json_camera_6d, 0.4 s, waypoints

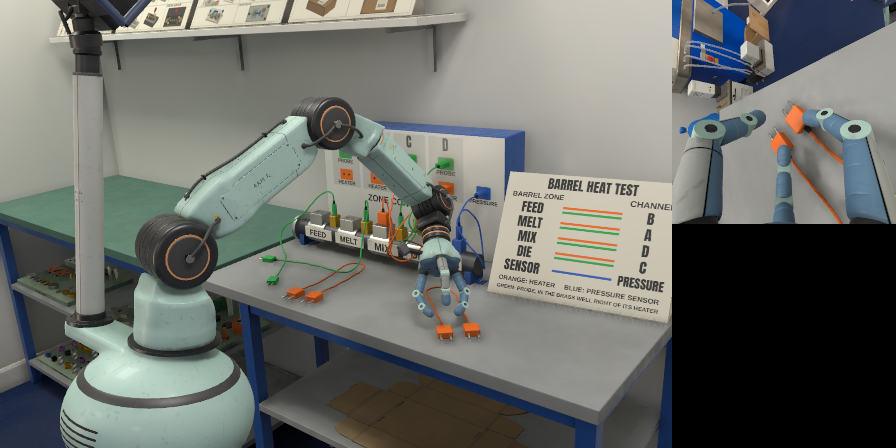R 222 169 1374, 2 84 -54, 5 54 84, 49, tips 0 -32 147, 28 16 147, -28 16 147. Base. Camera 1443, -7 -95 -30
{"arm": {"position": [0.222, 0.169, 1.374], "rotation": [-0.998, 0.049, 0.032, 0.053, 0.537, 0.842], "gripper": 0.049, "thumb": [0.000, -0.032, 0.147], "index": [0.028, 0.016, 0.147], "middle": [-0.028, 0.016, 0.147]}, "base": [0.000, 0.000, 0.000]}

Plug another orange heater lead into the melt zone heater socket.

{"arm": {"position": [0.219, 0.195, 1.370], "rotation": [-0.998, 0.060, 0.033, 0.060, 0.529, 0.847], "gripper": 0.049, "thumb": [0.000, -0.032, 0.147], "index": [0.028, 0.016, 0.147], "middle": [-0.028, 0.016, 0.147]}, "base": [0.000, 0.000, 0.000]}
